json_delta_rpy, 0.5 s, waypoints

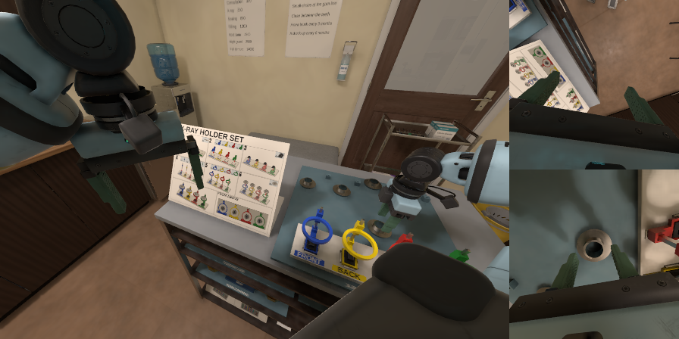R 292 -548 921, -1 0 -100, -65 76 1, 55. L 432 5 1161, 0 0 -100, 0 100 0, 110. Base. Camera 178 -40 1357, 72 -37 -59, -45 -89 0

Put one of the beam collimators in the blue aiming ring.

{"right": {"position": {"x": 0.0, "y": 0.3, "z": -25.7}, "rotation": {"roll": 0.1, "pitch": -0.4, "yaw": 0.0}}, "left": {"position": {"x": 0.0, "y": -0.1, "z": 0.0}}, "base": {"forward": 0.0, "left": -0.1, "turn_left": 0.0}}
